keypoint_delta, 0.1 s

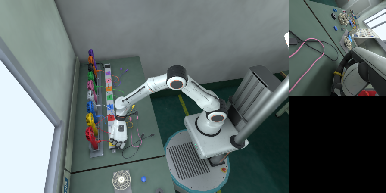R -196 1129 515, -35 93 -11, 19 -4 -98, 1, tips 26 51 154, 26 83 156, 10 64 91, -14 60 81, -31 59 73. Base. Camera 1137, -1 77 64, 100 1 0

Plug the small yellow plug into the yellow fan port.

R497502499502499495500500504t499503499i500497499m500499501r500500501l501500500 B500500500
